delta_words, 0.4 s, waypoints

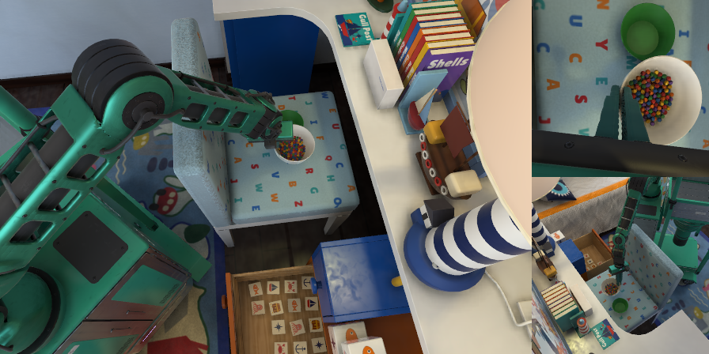R 22 964 533, 11 96 27, 99 -11 -1, 5. Camera 1544, -1 92 40, 100 1 0

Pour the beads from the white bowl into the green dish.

R left 5 up 10 away 71 tipaway 2 cw 16 tipleft 7 close 5
